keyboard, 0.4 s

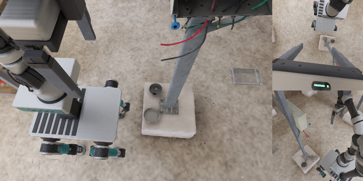R -124 291 198, 0 100 0, 8 0 100, 128. Camera 1498, -5 91 41, 100 5 0

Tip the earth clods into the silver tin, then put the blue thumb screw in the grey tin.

> f10
